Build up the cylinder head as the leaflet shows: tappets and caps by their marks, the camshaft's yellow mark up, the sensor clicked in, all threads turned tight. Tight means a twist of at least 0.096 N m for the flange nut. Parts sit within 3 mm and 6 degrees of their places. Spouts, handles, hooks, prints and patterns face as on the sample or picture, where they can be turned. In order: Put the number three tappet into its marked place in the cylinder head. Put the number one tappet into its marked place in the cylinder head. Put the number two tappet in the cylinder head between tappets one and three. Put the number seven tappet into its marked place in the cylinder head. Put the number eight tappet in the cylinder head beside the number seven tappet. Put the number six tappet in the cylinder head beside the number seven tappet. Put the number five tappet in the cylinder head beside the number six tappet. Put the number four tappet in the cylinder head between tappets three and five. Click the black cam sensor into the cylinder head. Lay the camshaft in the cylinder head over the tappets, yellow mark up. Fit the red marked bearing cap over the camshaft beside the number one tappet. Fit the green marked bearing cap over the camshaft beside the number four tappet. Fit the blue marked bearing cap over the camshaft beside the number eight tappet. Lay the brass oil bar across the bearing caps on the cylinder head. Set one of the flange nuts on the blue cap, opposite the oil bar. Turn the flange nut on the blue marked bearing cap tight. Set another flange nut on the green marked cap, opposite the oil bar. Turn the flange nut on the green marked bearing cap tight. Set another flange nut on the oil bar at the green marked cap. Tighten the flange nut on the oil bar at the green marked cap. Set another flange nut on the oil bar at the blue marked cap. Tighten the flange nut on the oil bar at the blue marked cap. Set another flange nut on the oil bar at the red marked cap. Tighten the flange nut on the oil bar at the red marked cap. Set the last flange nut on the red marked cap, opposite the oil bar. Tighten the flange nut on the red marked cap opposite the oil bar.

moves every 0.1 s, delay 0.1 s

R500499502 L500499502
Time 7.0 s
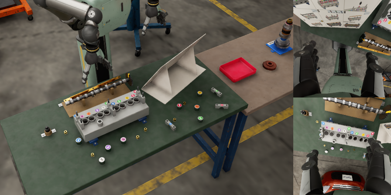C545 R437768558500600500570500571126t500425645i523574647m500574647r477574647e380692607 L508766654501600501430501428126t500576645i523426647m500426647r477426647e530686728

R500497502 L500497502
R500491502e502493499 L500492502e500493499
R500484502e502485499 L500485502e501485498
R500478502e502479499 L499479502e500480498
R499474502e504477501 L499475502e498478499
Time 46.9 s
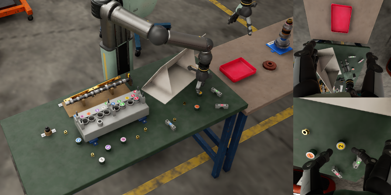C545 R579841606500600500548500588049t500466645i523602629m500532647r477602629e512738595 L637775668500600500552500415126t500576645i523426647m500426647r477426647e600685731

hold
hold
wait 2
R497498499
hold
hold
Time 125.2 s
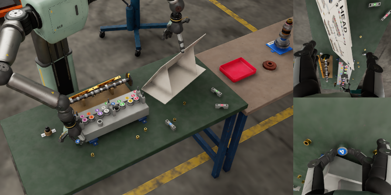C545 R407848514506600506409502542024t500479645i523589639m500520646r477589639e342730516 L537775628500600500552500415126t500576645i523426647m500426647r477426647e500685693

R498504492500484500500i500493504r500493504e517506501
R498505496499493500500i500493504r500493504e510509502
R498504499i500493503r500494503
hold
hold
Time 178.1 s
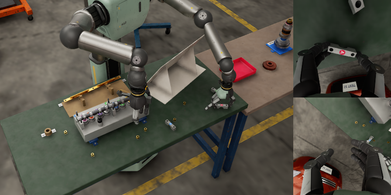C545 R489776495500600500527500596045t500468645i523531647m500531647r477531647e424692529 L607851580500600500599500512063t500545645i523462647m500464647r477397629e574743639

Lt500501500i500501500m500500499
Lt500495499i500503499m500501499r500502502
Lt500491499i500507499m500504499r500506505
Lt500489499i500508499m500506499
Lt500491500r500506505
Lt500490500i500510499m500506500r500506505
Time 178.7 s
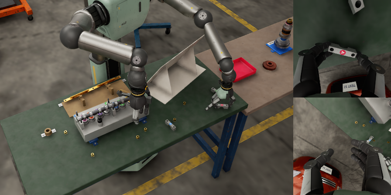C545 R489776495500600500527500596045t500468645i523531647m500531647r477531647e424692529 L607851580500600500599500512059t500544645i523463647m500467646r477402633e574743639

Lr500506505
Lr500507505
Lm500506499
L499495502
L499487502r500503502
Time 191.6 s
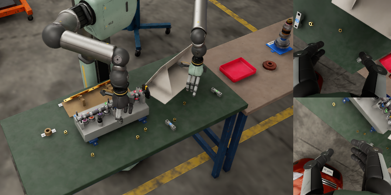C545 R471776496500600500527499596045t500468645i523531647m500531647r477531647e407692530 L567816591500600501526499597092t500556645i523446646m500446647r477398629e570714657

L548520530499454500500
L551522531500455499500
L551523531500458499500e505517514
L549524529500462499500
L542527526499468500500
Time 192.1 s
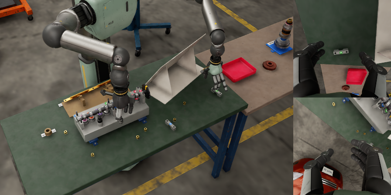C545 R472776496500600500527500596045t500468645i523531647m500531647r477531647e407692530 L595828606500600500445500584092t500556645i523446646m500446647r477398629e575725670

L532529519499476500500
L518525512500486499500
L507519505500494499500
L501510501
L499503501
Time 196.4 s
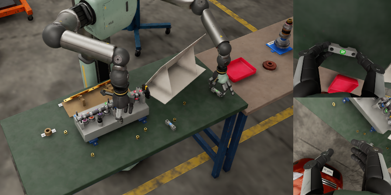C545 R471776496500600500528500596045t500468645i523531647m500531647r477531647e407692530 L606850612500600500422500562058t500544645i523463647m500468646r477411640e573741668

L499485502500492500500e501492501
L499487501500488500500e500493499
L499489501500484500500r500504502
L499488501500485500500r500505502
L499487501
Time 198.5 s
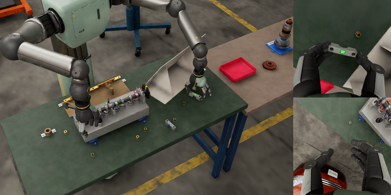C545 R433776477500600501528499596045t500468645i523531647m500531647r477531647e371692513 L568840593501600501409500542058t500544645i523463647m500468646r477422646e540736654

B495486500
hold
hold
L498498502499500500500
L496497500
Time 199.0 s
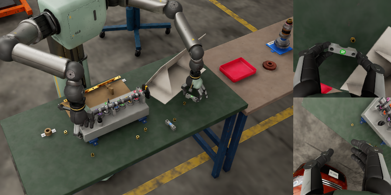C545 R430776476500600500528500596045t500468645i523531647m500531647r477531647e364692509 L565840591500600500409500542058t500544645i523463647m500468646r477422646e533736651

hold
hold
hold
hold
hold
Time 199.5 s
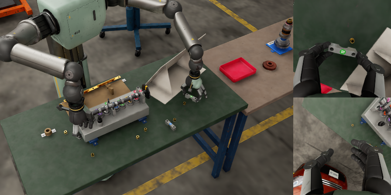C545 R429776475500600500528500596045t500468645i523531647m500531647r477531647e363692509 L564840591500600500409500542058t500544645i523463647m500468646r477422646e533736651

L497497500
L493494495500502500500
L487489488500505500500
L479482480500512500500
L472475473500521500500
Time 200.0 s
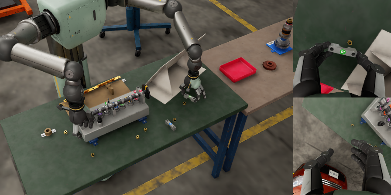C545 R429776475500600500528500596045t500468645i523531647m500531647r477531647e363692509 L560837587500600500412500547058t500544645i523463647m500468646r477422646e533735650

L467469467500532499500
L463467465501540499500
L461468466501544500500e489476467
L461471468500546500500e487475470
L460474473500547500500
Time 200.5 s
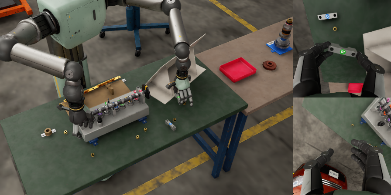C545 R429776475500600500528500596045t500468645i523531647m500531647r477531647e363691509 L542821569500600500463500593058t500544645i523463647m500468646r477422646e530724639

L457479480501547500500
L454482485500547500500
L452487490500547500500
L451490494500547500500e489485484
L450493496500547500500e488485484
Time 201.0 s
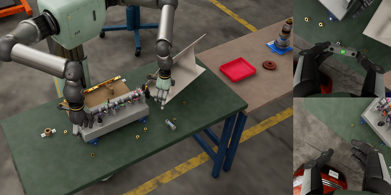C545 R429776475500600500528500596045t500468645i523531647m500531647r477531647e364692509 L519811560500600500549500587058t500544645i523463647m500468646r477422646e525713630

L450493496500547500500
L450493497500548500500
L449493497500547500500
L448493497500546500500
L445492497500547500500e476485476
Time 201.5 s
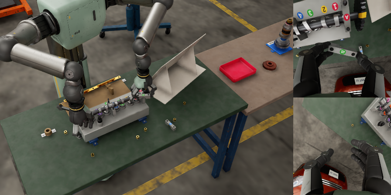C545 R429776475500600500528500596045t500468645i523531647m500531647r477531647e364692509 L492808559500600500599500516058t500544645i523463647m500468646r477422646e518705623

L442492496500547500500
L440494496500545500500
L439496496500541500500
L444498497500534500500
L454501497500524500500
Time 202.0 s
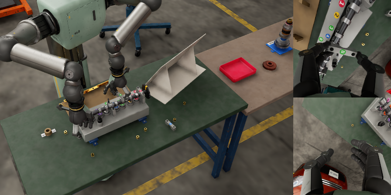C545 R429776475500600500528500596045t500468645i523531647m500531647r477531647e364692509 L460805557500600500578500437058t500544645i523463647m500468646r477422646e503698609

L469506499500514500500
L483509500
L493507500500501500500
L497503500
hold
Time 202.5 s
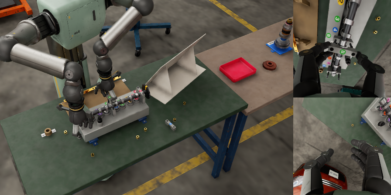C545 R429776475500600500528500596045t500468645i523531647m500531647r477531647e364692509 L448809556500600500565500424058t500544645i523463647m500468646r477422646e494700602

hold
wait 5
L499500502
hold
L500500501
hold
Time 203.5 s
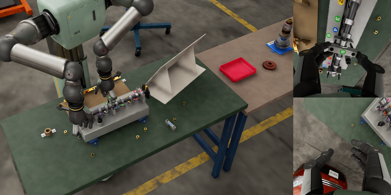C545 R429776475500600500528500596045t500468645i523531647m500531647r477531647e364692509 L448809556500600500565500424058t500544645i523463647m500468646r477422646e494700602

hold
hold
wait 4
L500501500501501499500
L501502500503501498500
L500502500
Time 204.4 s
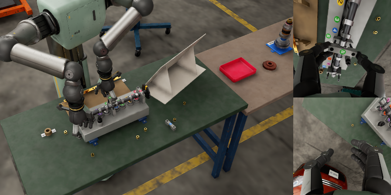C545 R429776475500600500528500596045t500468645i523531647m500531647r477531647e364692509 L449809556501600501565500424058t500544645i523463647m500468646r477422646e493700602

L499503501
L499506501
L499508501e497504497
L499509501
L499510501
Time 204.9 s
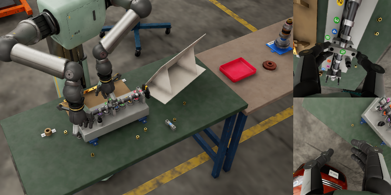C545 R429776475500600500528500596045t500468645i523531647m500531647r477531647e364692509 L449813556502600503565501424058t500544645i523463647m500468646r477422646e491702600

L499511501
L500510500
L499509501
L499508501
L499505501
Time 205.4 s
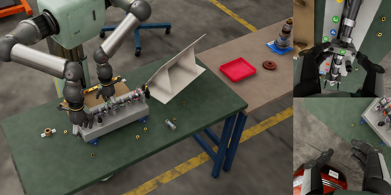C545 R429776475500600500528500596045t500468645i523531647m500531647r477531647e364692509 L449818556502600503565501424058t500544645i523463647m500468646r477422646e491705599

hold
L499500501
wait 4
Lt500496500i500506499m500501500
Lt500499500i500501500m500501500
Lt500501500i500499500m500499500
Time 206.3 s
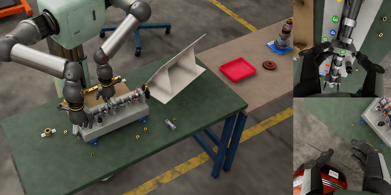C545 R429776475500600500528500596045t500468645i523531647m500531647r477531647e364692509 L449819556502600503565501424058t500544645i523463647m500468646r477422646e491706598

hold
Lt500501500i500499500m500498500
Lt500501500i500499500
Lt500505500i500495500m500494500r500498499
Lt500509500i500489500m500486500r500487493
Lt500511500i500487499m500483500r500483489
Lt500510500i500489499m500484500r500483489
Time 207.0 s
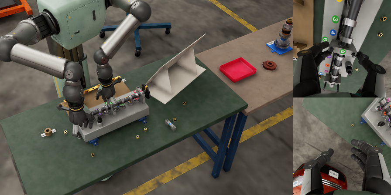C545 R429776475500600500528500596045t500468645i523531647m500531647r477531647e364692509 L449819556502600503565501424070t500549645i523457647m500462646r477419644e491706598

Lt500506500r500489492
Lt500502500i500497500r500491493
Lt500499500
Lt500498500
L499500501r500498498
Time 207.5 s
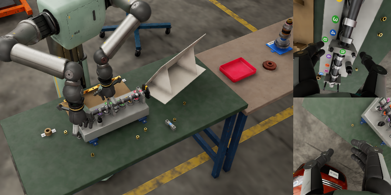C545 R429776475500600500528500596045t500468645i523531647m500531647r477531647e364692509 L449819556502600503565501424093t500557645i523446646m500446646r477400631e491706599

hold
Lr500499499
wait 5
L501490500
L506479500
L519468499
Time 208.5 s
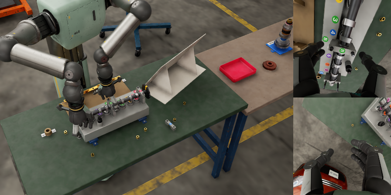C545 R429776475500600500528500596045t500468645i523531647m500531647r477531647e364692509 L450817556502600503565501424092t500556645i523446646m500446646r477398629e491705599

L532462498500499500500
L543466495
L550478495500498500500
L556495494500497500500e519497516
L559511493499497500500e517507511
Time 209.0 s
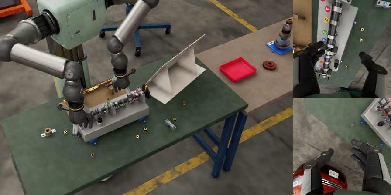C545 R429776475500600500528500596045t500468645i523531647m500531647r477531647e364692509 L471802553502600502567501425092t500556645i523446646m500446646r477398629e500695609

L558524493499497500500e516517507
L556531494499497500500
L553534494499497500500
L552537494499497500500e511538499
L550537494498497499500e510546499
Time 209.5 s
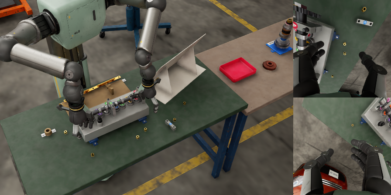C545 R429776475500600500528500596045t500468645i523531647m500531647r477531647e364691509 L502817549500600502571501429092t500556645i523446646m500446646r477398629e509704613

L550539495499497499500e505552496
L546539496499497499500e498550491
L539537496e488547489
L526529497499499499500e485539490
L511520499
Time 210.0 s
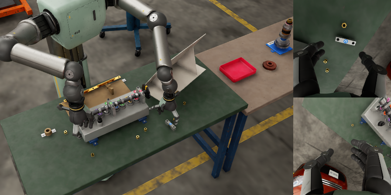C545 R429776475500600500528500596045t500468645i523531647m500531647r477531647e363691509 L528838546500600501574501433092t500556645i523446646m500446646r477398629e511728611

L502510500
L499504500
hold
hold
L498499502
hold
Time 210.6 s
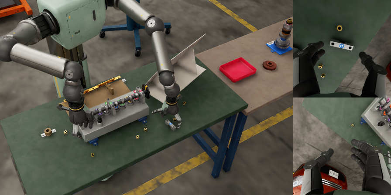C545 R429776475500600500528500596045t500468645i523531647m500531647r477531647e363691509 L530843545500600500574500433092t500556645i523446646m500446646r477398629e508735609

hold
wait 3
L497498503
hold
hold
hold
